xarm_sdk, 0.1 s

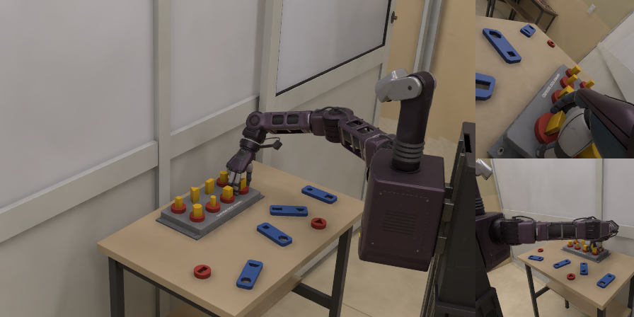R 501 -402 40, -2 0 -100, 39 92 -1, 50, tips 13 8 105, 20 71 106, 5 70 106, -9 35 48, -18 35 43. Base. Camera 111 1399 1051, 20 -87 -44, -97 -24 5
arm.set_servo_cartesian([500.5, -402.4, 40.0, -179.6, -1.0, 156.9])
arm.set_gripper_position(528)
arm.move_thumb(12.5, 7.9, 104.6)
arm.move_index(20.1, 70.9, 105.7)
arm.move_middle(5.3, 70.2, 105.6)
arm.move_ring(-8.8, 35.0, 47.9)
arm.move_little(-18.5, 34.6, 43.1)
base.move(0.0, 0.0, 0.0)

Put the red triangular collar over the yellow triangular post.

arm.set_servo_cartesian([498.4, -401.3, 61.4, -179.6, -1.0, 156.9])
arm.set_gripper_position(570)
arm.move_thumb(12.6, 5.7, 104.5)
arm.move_index(20.1, 73.1, 105.7)
arm.move_middle(5.2, 72.5, 105.5)
arm.move_ring(-8.8, 34.0, 52.4)
arm.move_little(-18.3, 33.7, 46.5)
